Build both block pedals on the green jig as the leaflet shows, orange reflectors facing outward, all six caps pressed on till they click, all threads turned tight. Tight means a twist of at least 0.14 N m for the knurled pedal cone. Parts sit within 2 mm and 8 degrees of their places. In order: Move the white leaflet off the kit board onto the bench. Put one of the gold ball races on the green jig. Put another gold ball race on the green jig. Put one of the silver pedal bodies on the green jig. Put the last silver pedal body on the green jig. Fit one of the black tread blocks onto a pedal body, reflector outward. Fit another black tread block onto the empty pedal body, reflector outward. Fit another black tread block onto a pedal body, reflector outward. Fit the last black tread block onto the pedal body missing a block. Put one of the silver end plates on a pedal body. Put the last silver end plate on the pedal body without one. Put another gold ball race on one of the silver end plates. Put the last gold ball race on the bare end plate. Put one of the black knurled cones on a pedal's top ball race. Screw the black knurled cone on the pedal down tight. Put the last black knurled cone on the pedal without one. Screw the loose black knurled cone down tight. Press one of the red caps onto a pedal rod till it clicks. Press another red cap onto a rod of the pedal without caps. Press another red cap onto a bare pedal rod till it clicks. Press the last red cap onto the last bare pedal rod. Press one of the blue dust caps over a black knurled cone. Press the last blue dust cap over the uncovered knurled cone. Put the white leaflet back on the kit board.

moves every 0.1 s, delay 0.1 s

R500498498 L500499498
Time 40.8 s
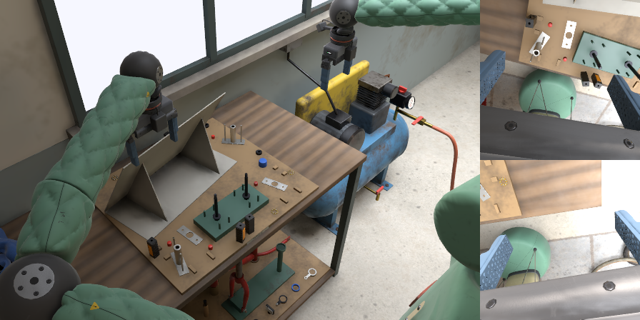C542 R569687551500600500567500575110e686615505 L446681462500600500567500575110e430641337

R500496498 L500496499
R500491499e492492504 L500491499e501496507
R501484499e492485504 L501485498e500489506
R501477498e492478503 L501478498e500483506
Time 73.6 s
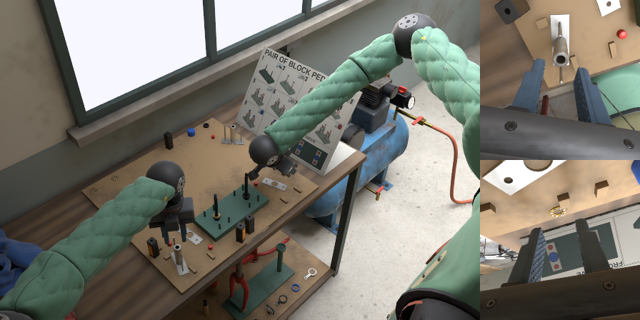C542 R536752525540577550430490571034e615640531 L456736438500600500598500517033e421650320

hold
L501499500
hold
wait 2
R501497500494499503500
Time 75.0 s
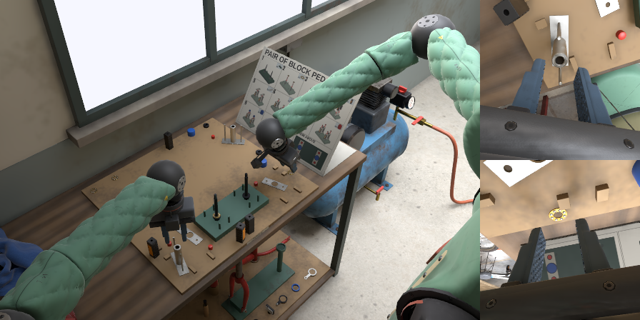C542 R536752526532589533430499571034e627642533 L456736438500600500598500517033e421650320

R504505501 L501507499500501500500
R506511503499500499500 L501515498
R507513504 L500522498
R505512504 L500526498
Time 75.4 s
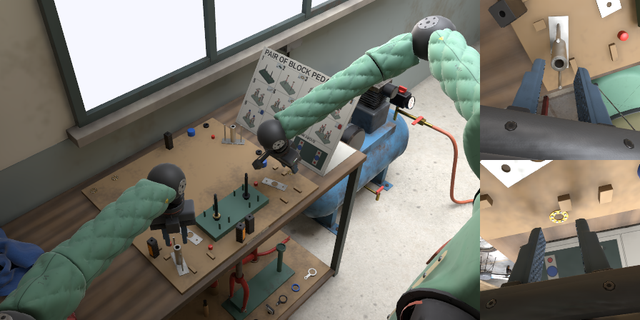C542 R538755527532589532430500571034e628643533 L456739438500600500599500516033e421652321

R503508502 L500524498
R502503500 L500519499
L501513499
R501499499 L500506498
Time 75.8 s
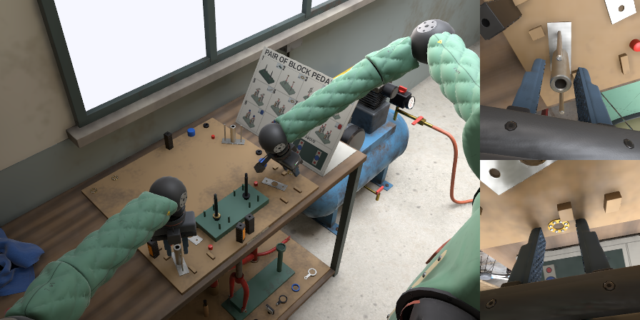C542 R539759529533589531430501571034e629645533 L456750438500600500599500516033e421657322

L500502499
L500500499
hold
R500499499500500500466 L500498499500500500468
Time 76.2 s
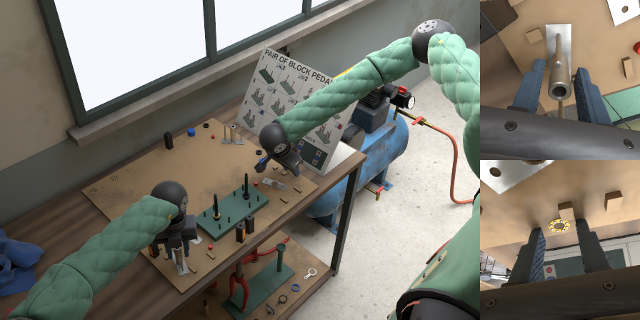C542 R539759529532589532430500571034e629645533 L456752438500600500599500516033e421659322

L500498499
hold
hold
hold
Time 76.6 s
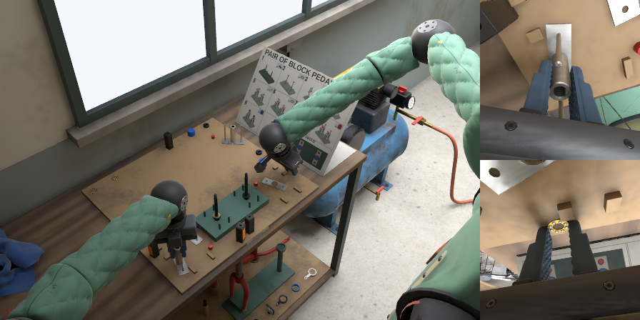C542 R539759529532589532430500571019e629645533 L456752438500600500599500516019e421658322

hold
hold
hold
L500499498
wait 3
R496486494
R489472489
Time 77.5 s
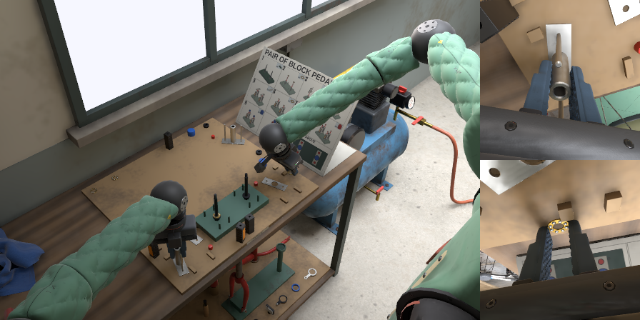C542 R539759529532589532430500571019e629645533 L456752438500600500599500516019e421658322

R481465483e479486498
R475464477 Le501500507
R471467474
R470470473500501500500
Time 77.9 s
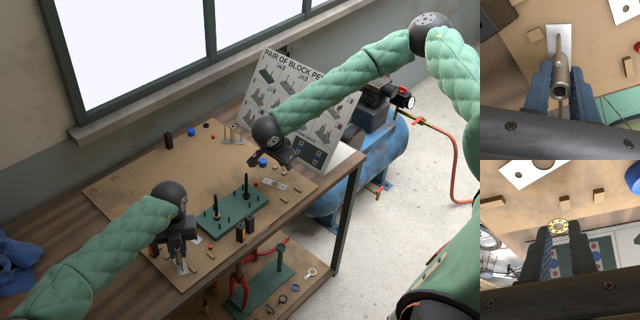C542 R532747522532589532429500571019e623639532 L456752438500600500599500516019e421658322

R468472472
R468472472
R468473471
R468474470e461491491
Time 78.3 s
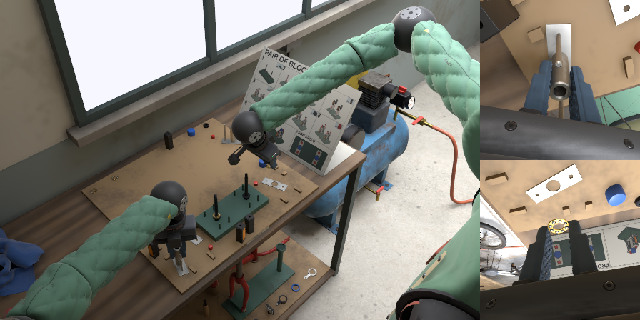C542 R519735510533589531430500571019e611635530 L456752438500600500599500516019e421657322

R471477471501500500500
R473481473
R481491480
R489500488
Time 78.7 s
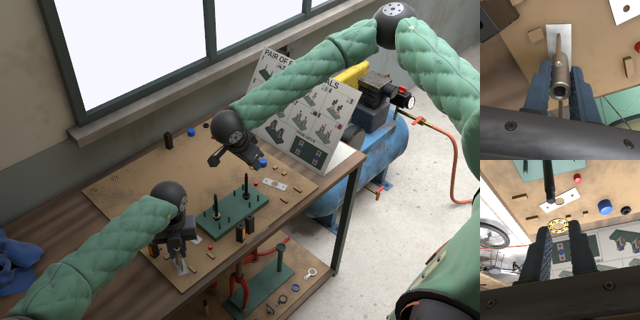C542 R506726498532589532430500571019e597631526 L456752438500600500599500516019e421657322

R496502495
R500500498
hold
hold
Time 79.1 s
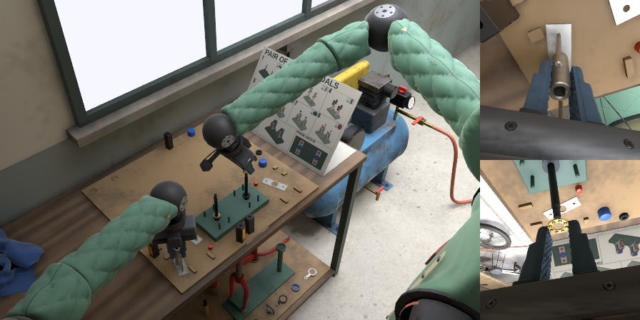C542 R503726495532589532430500571019e593631525 L456752438500600500599500516019e421657322

hold
R500499500
R500500500
R500502500
R500504500499500500500
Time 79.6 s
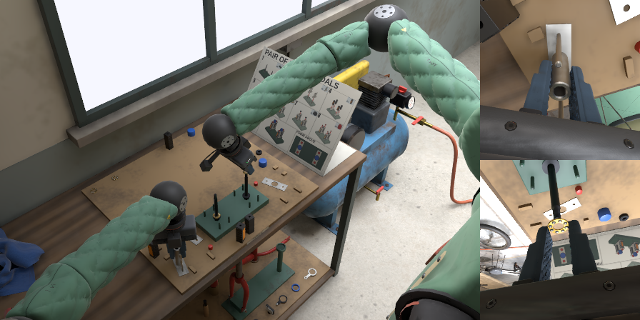C542 R502726495532589532430500571019e593632525 L456752438500600500599500516019e421657322

R500505500
R501507500
R501509500
R501508499e492506498
